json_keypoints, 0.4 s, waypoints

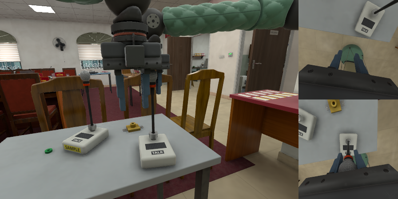R 665 105 223, 1 0 -100, 8 -100 0, 35. L 499 198 234, 0 0 -100, 0 -100 0, 38. Camera 205 247 316, 93 -27 -25, -28 -96 -3
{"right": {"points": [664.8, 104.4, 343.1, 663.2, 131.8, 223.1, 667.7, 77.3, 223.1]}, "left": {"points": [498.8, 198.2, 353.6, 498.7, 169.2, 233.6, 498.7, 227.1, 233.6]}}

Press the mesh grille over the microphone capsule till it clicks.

{"right": {"points": [665.9, 104.5, 336.1, 663.9, 126.1, 216.1, 667.3, 82.3, 216.2]}, "left": {"points": [499.8, 198.2, 353.8, 499.7, 169.2, 233.8, 499.6, 227.0, 233.8]}}
